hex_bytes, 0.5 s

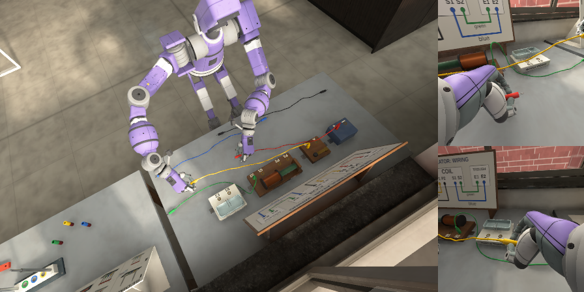R -235 1033 345, 55 81 21, 36 0 -93, 1, tips 18 34 106, 19 56 108, 7 45 62, -10 43 56. L -32 1121 504, -48 86 -19, -37 0 93, 1, tips 18 -34 106, 18 -57 107, 6 -44 65, -10 -41 58. Base. Camera 1158, -10 88 45, 99 12 0

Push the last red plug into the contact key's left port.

800800800800800800FFF8008008008008008008008008008008008007F08056558CF6F0933FE980080080080380E7F88017F37F37F37F57F8800800800
